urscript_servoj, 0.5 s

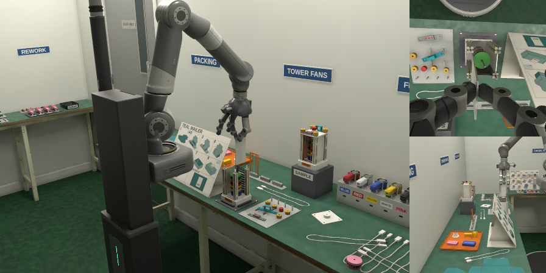R joints 30 7 26 127 -11 54 -110, 452 -11 331, 0 9 -100, 1 100 9, 0, tips 0 -13 175, 30 94 176, 0 8 178, -30 95 176. Torso joints 865. Base. Camera -709 -1259 881, 59 75 -31, 78 -63 -4
servoj([0.5210, 0.1256, 0.4491, 2.2252, -0.1954, 0.9419, -1.9245])
rq_move(255)
set_thumb([0.000, -0.013, 0.175])
set_index([0.030, 0.094, 0.176])
set_middle([0.000, 0.008, 0.178])
set_ring([-0.030, 0.095, 0.176])
set_torso([0.865])
set_base([0.000, 0.000, 0.0000])

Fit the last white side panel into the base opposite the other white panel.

servoj([0.5278, 0.1320, 0.4430, 2.2327, -0.2035, 0.9412, -1.9470])
set_thumb([0.000, -0.007, 0.173])
set_middle([0.000, -0.003, 0.173])
set_ring([-0.030, 0.096, 0.176])
set_base([0.000, 0.000, -0.0003])
